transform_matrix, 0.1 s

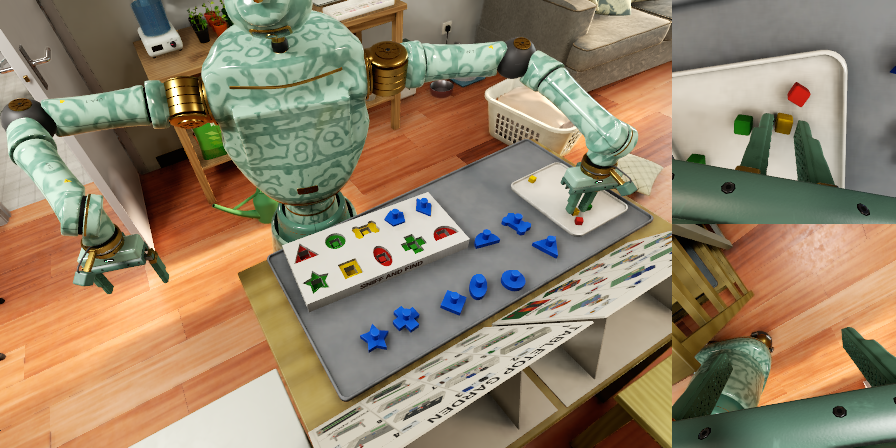R 439 -399 121, 0 0 -100, 1 -100 0, 110. L 394 663 33, 0 0 -100, -6 -100 0, 22. Base. Camera 1004 6 789, -68 5 -73, 17 98 -9
right matrix: 1.000 0.012 -0.001 0.439 0.012 -1.000 -0.003 -0.399 -0.001 0.003 -1.000 0.121; gripper: 0.110
left matrix: 0.998 -0.057 -0.002 0.394 -0.057 -0.998 0.002 0.663 -0.002 -0.001 -1.000 0.033; gripper: 0.022
base: 0.000 0.000 0.000

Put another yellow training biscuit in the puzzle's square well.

left matrix: 0.998 -0.057 -0.001 0.394 -0.057 -0.998 0.002 0.663 -0.001 -0.002 -1.000 0.031
